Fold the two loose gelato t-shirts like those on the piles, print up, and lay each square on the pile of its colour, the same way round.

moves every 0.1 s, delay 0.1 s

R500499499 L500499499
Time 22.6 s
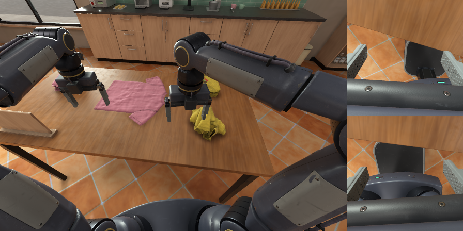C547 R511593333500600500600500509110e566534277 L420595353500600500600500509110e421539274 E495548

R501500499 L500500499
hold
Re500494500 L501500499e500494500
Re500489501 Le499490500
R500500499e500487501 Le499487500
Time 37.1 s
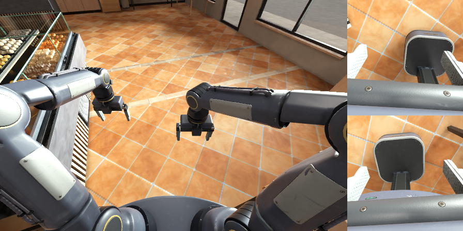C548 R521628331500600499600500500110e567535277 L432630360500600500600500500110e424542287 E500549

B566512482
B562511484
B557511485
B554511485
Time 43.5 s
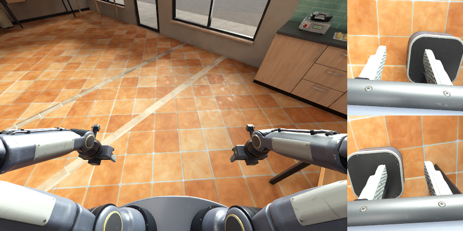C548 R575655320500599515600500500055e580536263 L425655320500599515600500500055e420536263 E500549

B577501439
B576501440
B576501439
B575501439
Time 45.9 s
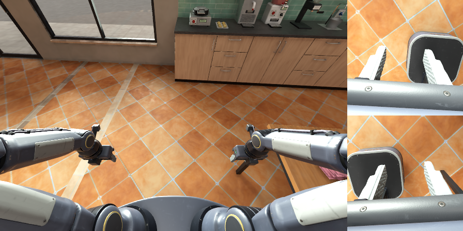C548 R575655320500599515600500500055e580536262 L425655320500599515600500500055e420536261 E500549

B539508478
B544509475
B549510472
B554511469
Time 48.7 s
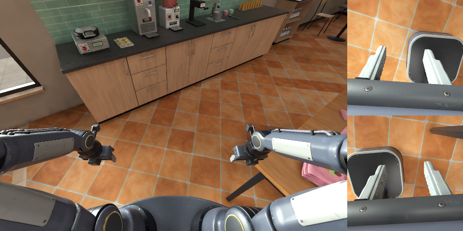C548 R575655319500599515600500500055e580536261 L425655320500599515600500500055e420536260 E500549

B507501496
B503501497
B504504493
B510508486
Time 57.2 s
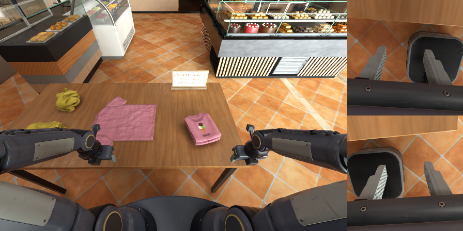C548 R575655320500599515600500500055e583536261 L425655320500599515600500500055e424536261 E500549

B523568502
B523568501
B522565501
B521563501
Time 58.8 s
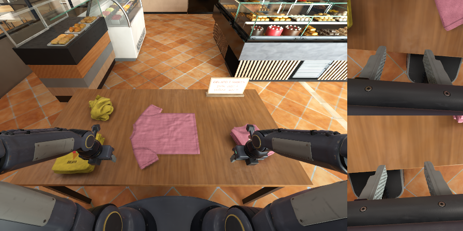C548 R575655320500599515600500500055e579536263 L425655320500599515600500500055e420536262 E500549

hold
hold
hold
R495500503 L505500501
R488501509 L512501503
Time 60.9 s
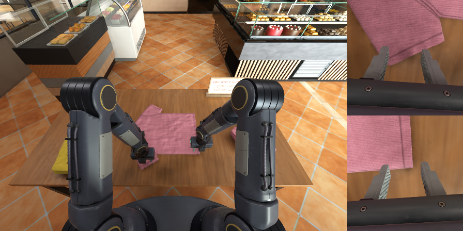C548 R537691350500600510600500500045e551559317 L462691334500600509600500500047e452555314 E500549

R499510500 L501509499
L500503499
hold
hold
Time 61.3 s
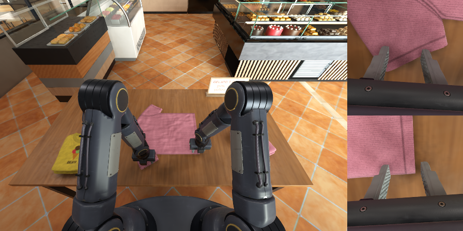C548 R536695350500599510600500500045e548562321 L463694334500600510600500500047e458559317 E500549

R500501499 L500501500
R500503499 L500503500
R500504499 L500504500
R500504499 L500505500
R500504499 L500505500
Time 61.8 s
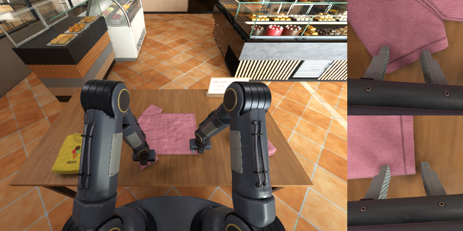C548 R536696350500599510600500500045e548563321 L463696335500600510600500500047e459560318 E500549

R500504499 L500504500
L500501500500500500497
hold
R500501499
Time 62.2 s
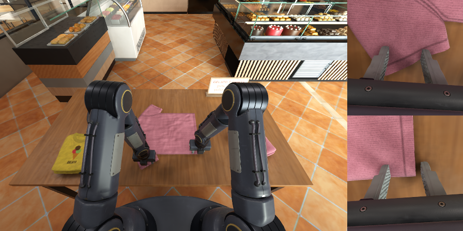C548 R536697351500599510600500500045e547564322 L463697335500600509600500500047e459561319 E500549

L500501499501500500496
hold
L500501499500500500503
hold
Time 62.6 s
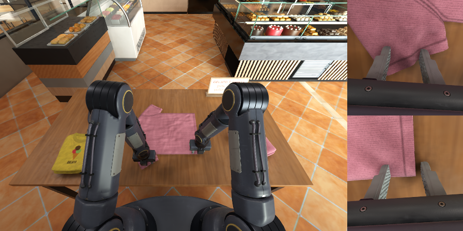C548 R536697351500599510600500500045e548564322 L463697335500599510600500500042e460561319 E500549

hold
R500501499500500500494 L500501499500500500497
R499501499500500500487 L500501499500500500490
R498500499 L500501499500500500490
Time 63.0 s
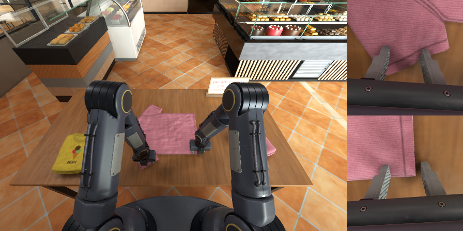C548 R536697351500599510600500500045e548565322 L463697335500600510600500500045e460561319 E500549

R497500499500500499481 L501501499500500500490
R496501499 L501501499500500500490
R497501499500500500490 L501501499500500500490
R498500499500500500494 L501501499500500500490
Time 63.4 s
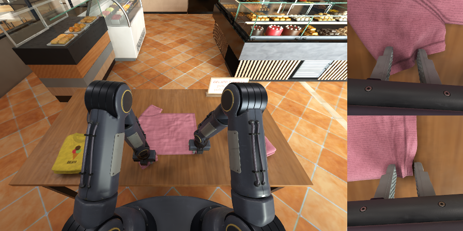C548 R535697351500599510600500500025e547565322 L463697335500600510600500500035e460561319 E500549

R498500499500500500490 L502501499501500500490
R497501499 L501501499501500500490
R497501499500500500496 L501501499500500500490
R497500499 L500501499500500500492
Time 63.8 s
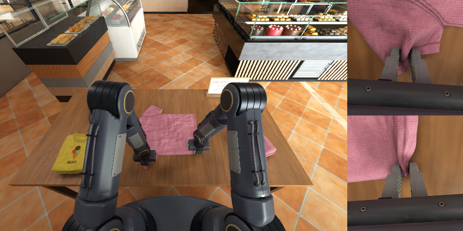C548 R534697351500599510600500500012e546565322 L464697335500599510600500500015e461561319 E500549

R497501499500500500495 L500501499500500500493
R497501499 L501501499
R497500499
R497501499
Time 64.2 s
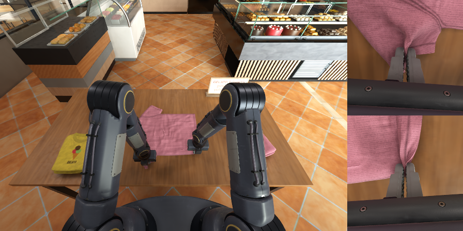C548 R533697351500599510600500500004e546565322 L464697335500599510600500501005e461561319 E500549

R497501499 L501501499
hold
hold
hold
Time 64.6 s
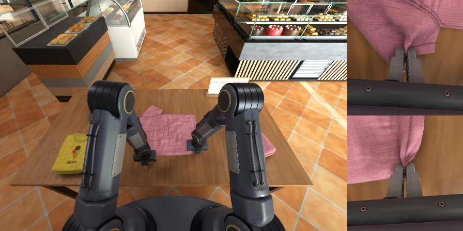C548 R532697351500600510600500500004e545565322 L464697335499599510600500501004e461561319 E500549

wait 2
R500498498 L500499499
R500496497 L500496497
R500493496 L500492495
R500491493 L499488492499500500500
R500491489 L499489489498500500500
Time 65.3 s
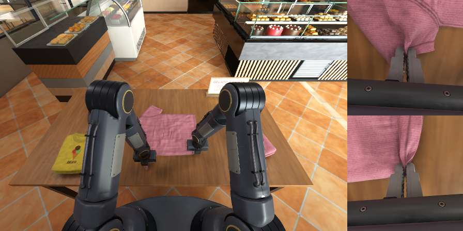C548 R532696350500599510600500500004e545563321 L464695334500599510600500500004e461559317 E500549

R500494486 L499491486497500500500
R500495485 L499494485496500500500
R500497484 L499495485496500500500
R500498484 L499497484497500500500
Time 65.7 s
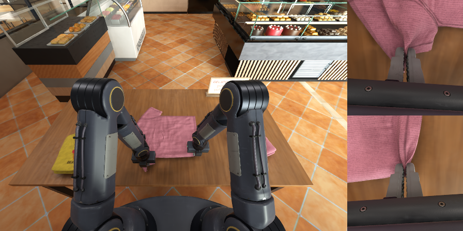C548 R532693345500599510600500500004e544560318 L464692329500600506600500500004e455556315 E500549

R500498484 L500498484497500499500
R500498485 L500498485
R500499485 L500499486498500500500
R501499488 L500499488
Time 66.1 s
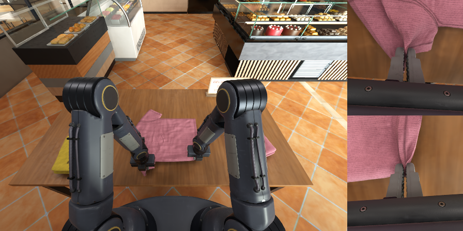C548 R532692339500599510600500500004e540558316 L463691323501600502600499500004e453555314 E500549

R500500491 L500500492498500500500
R500500495 L500500495499500500500
R500500498500499499500 L500500498
hold
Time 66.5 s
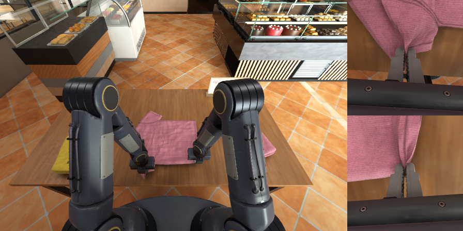C548 R532693335500599510600500500004e538557315 L463691320500600500600500500004e454555314 E500549

hold
hold
R500498500 L500496500
R500496500499500500500 L500493501499500500500
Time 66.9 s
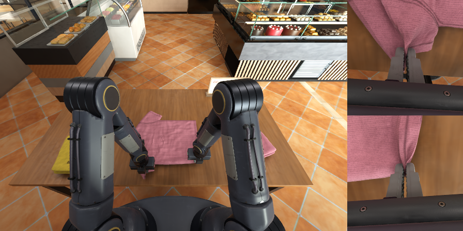C548 R532692335500600510600500500004e538557315 L463691320500600500600500500004e454554314 E500549

R500495501498500500500 L500490503498500500500
R500494501497500500500 L500488504498500500500e472496495
R500493502496500500500 L500484506498500500500
R500491503496500500500 L500481508497500500500
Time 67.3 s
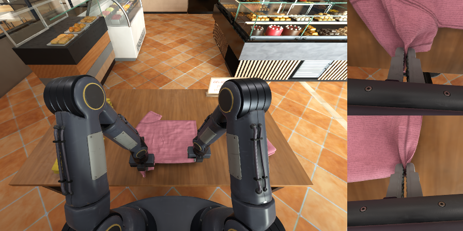C548 R532690336500600506600500500004e544556315 L463685322500600497600500500004e443552311 E500549

R500490505495500500500 L500479511496500500500
R500489506495500500500 L500479514496500500500
R501489508494500500500 L500479516496500500500
R501489508494500500500e521503503 L500479518495500500500
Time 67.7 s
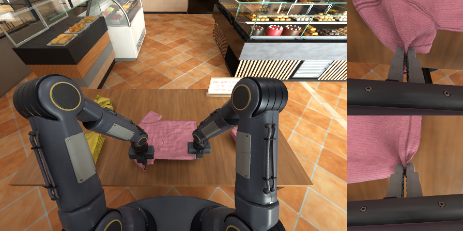C548 R532686338500600500600500500004e550555314 L463678327500600492600500500004e435551307 E500549

R501490509494500500500 L501481520495500500500
R500491510494500500500 L501483521496500500500
R500492511494500500500 L500486523496500500500
R500494511494500500500 L500488524495500500500
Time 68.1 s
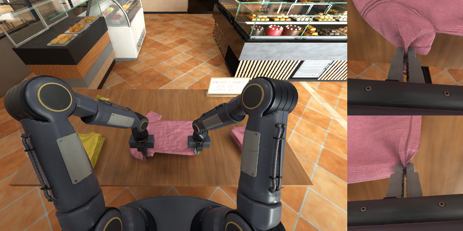C548 R532682343500599489600500500004e558558316 L463670337500599485600500500004e431552307 E500549

R500495512494500500500 L500491525495500500500
R501496512494500500500 L500494526496500500500
R500498512494500500500 L500497526496500500500
R500500512494500500500 L500499526496500500500
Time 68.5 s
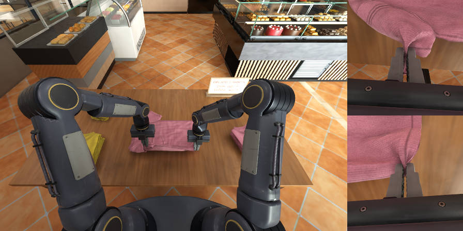C548 R532681348500598482600500500004e559560318 L463667347500598479600500500004e431555311 E500549

R500501512495500500500 L500503526496500500500
R501502512495500500500 L500506526496500500500
R501503511494500500500 L500509525496500500500
R500505511494500500500 L500511524496500500500
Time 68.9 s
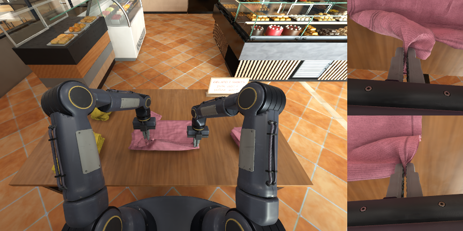C548 R532682353500596473600500500004e559566322 L463669358500596472600500500004e433563319 E500549

R500506511494499500500 L500514522496500500500
R500507510494499500500 L500516521496500500500
R500508508495500499500 L500518519496500500500
R500509508495500499500 L500519517496500501500
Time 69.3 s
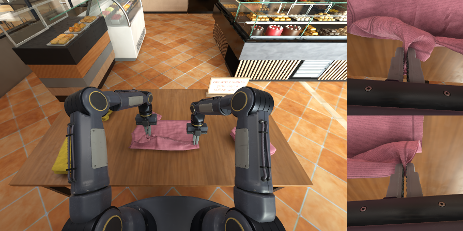C548 R532684358500594465600500500004e558574327 L464675367501594466600499500004e436574327 E500549

R500510507495500500500 L500521516496500500500
R501510506495500500500 L500521514497500500500
R501509505495500500500 L500520511497500500500
R500508503495500500500 L500518509497500500500
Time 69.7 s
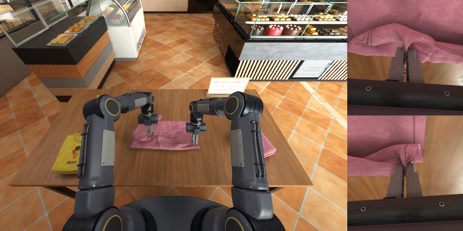C548 R532689361500591458600500500004e557582331 L463684374500592461600500500004e440587333 E500549

R500507502496500500500 L500516507498500500500
R500506502497500500500 L500513505498500500500
R500505501 L500510503
R500503500499500500500 L500508501
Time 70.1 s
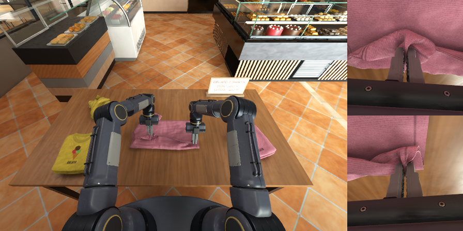C548 R532692362500588453600500500004e555588334 L463690377500590457600500500004e443597336 E500549

L500503500
R501500499
hold
hold
hold
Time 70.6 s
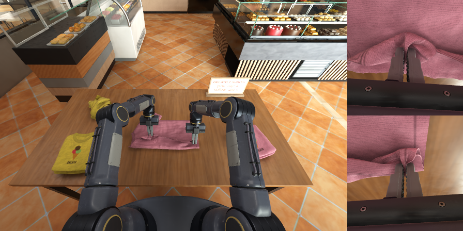C548 R532692363500588452600500500004e555590334 L463692377500590457600500500004e444600337 E500549

R500498499499499500500 L500497498499500500500
R500497499 L500494496
R500496498498500500500 L501490494
R500495498498500499500 L500487492499500500500
R500494498497500500500 L500484490
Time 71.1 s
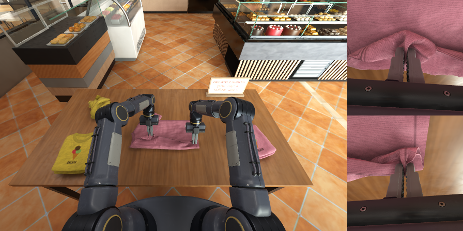C548 R532692362500587451600500500004e555590334 L463690376500590456600500500004e443598336 E500549

R500493497497500500500 L500482489498500500500
R500492496496500500500 L500480487e494485496
R500491495496500500500 L500479484498500500500e492483494
R500491495496500500500 L499478482498500500500e492481493
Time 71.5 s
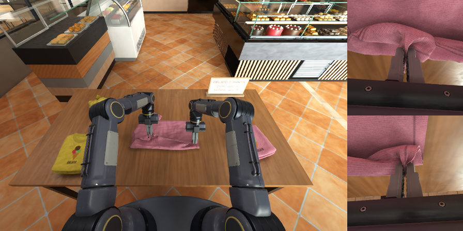C548 R532689362500585447600500500004e555591335 L464683372500589454600500500004e441591335 E500549

R500491495496500500500 L500478482497500500500
R500491494496500500500 L501479482
R500491492496500500500 L501479481498500500500
R500491491496500500500 L500479480497500500500
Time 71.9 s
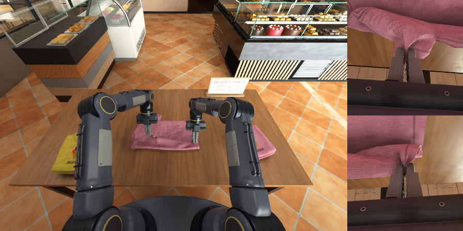C548 R532686360500581442600500500004e555591335 L464674365500587451600500500004e438582331 E500549

R500492489495499500500 L500481478
R500495487494499500500 L500488476496500500500
R500498485493500500500 L500495475495500500500
R501503484493500500500 L500506478494500500500
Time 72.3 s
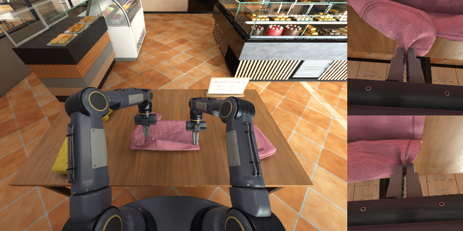C548 R532682355500576436600500500004e555590335 L464667356500585447600500500004e435574327 E500549

R501507485493500500500 L500514483494500500500
R501509491493500500500 L500520495494500500500
R500508499495500500500 L500519508496500500500
R500506504496500499500 L500518516497500500500
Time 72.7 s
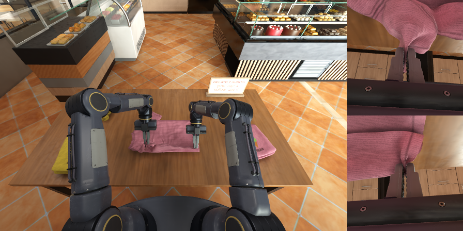C548 R532685351500570429600500500004e555594336 L464672351500581441600500500004e436577329 E500549

R500504505497500499500 L500516518498500500500
R500504505497500500500 L500516519498500500500
R500504505497500500500 L500516518498500500500
R500505505497500500500 L500516517
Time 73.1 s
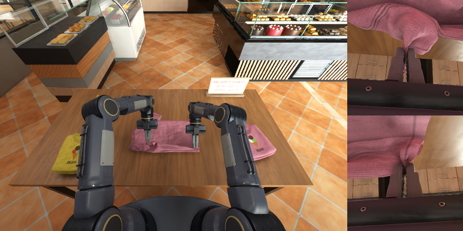C548 R532687353500566425600500500004e553601337 L464679358500578438600500500004e439589334 E500549

R500505505 L500517517
R501505505498500500500 L500516516
R501504504 L500515514
R500504503 L500512512
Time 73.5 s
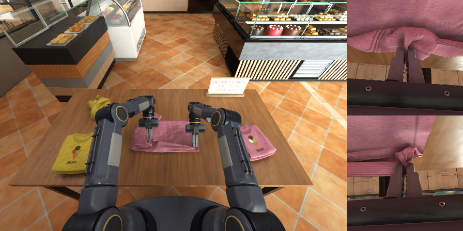C548 R532690356500564423600500500004e551608338 L464686366500578437600500500004e444601337 E500549

R500503502499499500500 L500510509
R500502501 L500507507
R500501501 L500505504
R500500500500500500500 L500502501
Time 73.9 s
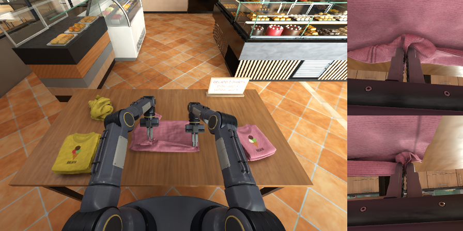C548 R532691357500562422600500500004e549613338 L464691370500578437600500500004e447611338 E500549

hold
hold
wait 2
R501500501501500500500 L500500503502500500500
R501500504502500500500 L500500507504500500500
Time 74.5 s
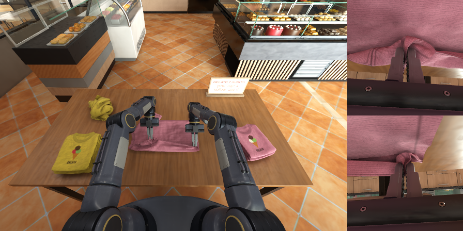C548 R532691357500562422600500500004e549614338 L464692371500578437600500500004e448612338 E500549

R501501506504500500500 L500501510506500500500
R501501507504500500500 L500501511507500500500
R501501507505500500500 L500501512508500500500
R501501507504500500500 L500501512508500500500
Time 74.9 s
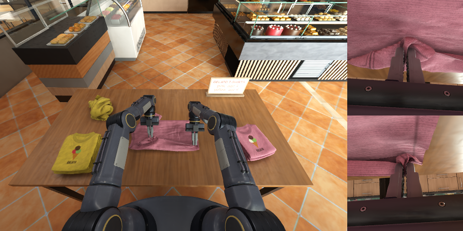C548 R533692360500565424600500500004e549614338 L464692375500582443600500500004e448612338 E500549

R501501506504500500500 L500501511507500501500
R500501505503499500500 L499500508506500501500
R500500502 L499500504
R500500500501500499500 L499499501
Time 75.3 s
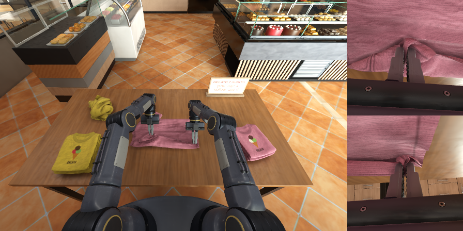C548 R533693363500569428600500500004e549614338 L464693380500587451600500500004e448610338 E500549

hold
hold
hold
R500498498501500500500 L500496497501500500500
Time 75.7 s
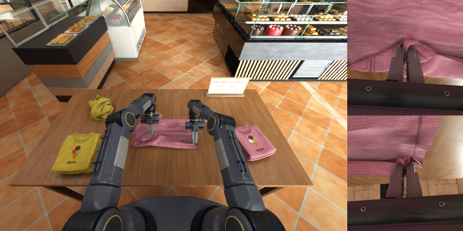C548 R533693364500570428600500500004e548614338 L464693381500588452600500500004e448610338 E500549

R500496498502500500500 L500492495
R500494497503499500500 L500488493501500500500
R500494497504499500500 L500486492501500500500
R500492496505500500500 L500482490502500500500
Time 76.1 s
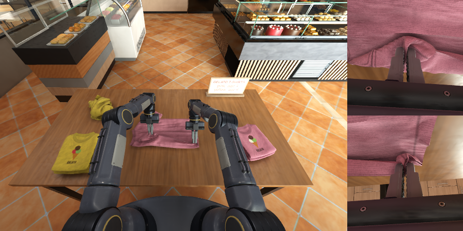C548 R533692363501572430600500500004e549611338 L464690379500588453600500500004e447605338 E500549

R500491495506500500500 L500479487502500500500
R500490494508500500500 L500476484503500500500
R500489493509500500500 L500476482503500500500e485468489
R500488492510500500500 L500475480504500500500e485465486
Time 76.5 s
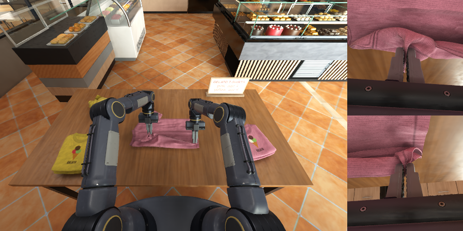C548 R533688361501578438600499500004e552599337 L463681374500590456600500500004e443592335 E500549

R499488490510500500500 L500476479505500500500
R499489489510500500500 L500477478506500500500
R500489488510500501500 L500479477507500500500
R500491488511500500500 L500482475507500500500
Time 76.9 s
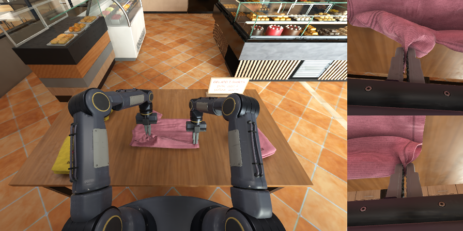C548 R532684358500586450600500500004e555584332 L463672365500593463600500500004e437576328 E500549

R500493487512500500500 L500486473507500500500
R500497486511500500500 L499495471507500500500
R501501486510500500500 L499502470506500500500
R500504487509500500500 L500508470506500500500
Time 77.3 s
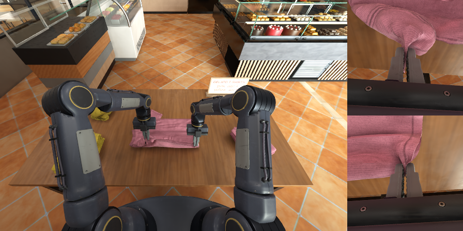C548 R532682353500593464600500500004e558572326 L463668355500596473600500500004e433563319 E500549

R500505487508499500500 L500512472506500500500
R500506487508499500500 L500514472506500500500
R500506487508500500500 L500514473506500499500
R500506487509500500500 L500515473506500500500
